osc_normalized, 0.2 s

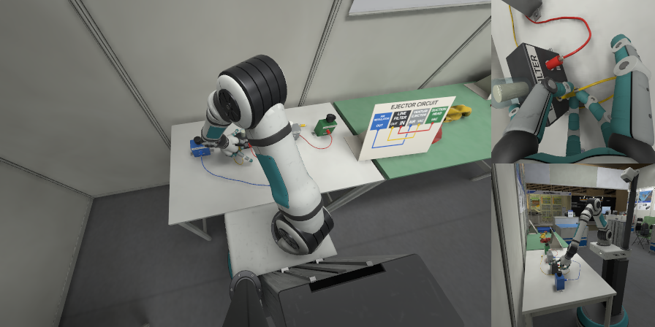R 524 95 52, 25 -51 -82, -9 83 -55, 9, tips 0 -12 145, 89 -29 145, 7 10 145, -7 12 147, -101 -37 138. Base. Camera 6 174 776, 50 -11 -86, -21 -98 0

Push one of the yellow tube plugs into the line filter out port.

[0.002, 0.000, -0.001, 0.000, 0.000, 0.000, 0.79, 0.000, 0.000, 0.000, 0.000, 0.000, 0.000, 0.000, 0.000, 0.000, 0.000, 0.000, 0.000, 0.000, 0.000, 0.000, 0.000, 0.000, 0.000]
